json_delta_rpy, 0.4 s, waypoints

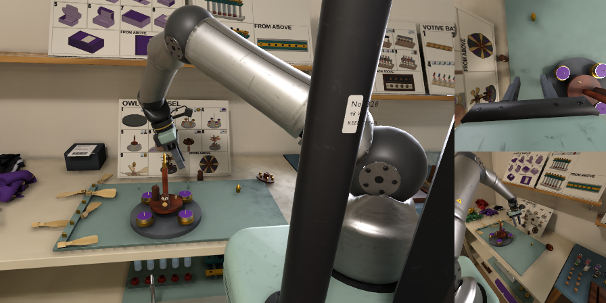R 561 287 918, 0 -37 -93, -100 -1 0, 42. Camera -304 291 1295, 92 -17 -36, -16 -99 4

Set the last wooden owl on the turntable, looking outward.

{"arm": {"position": {"x": 72.9, "y": -60.3, "z": -28.3}, "rotation": {"roll": -0.3, "pitch": -0.2, "yaw": 2.2}}}
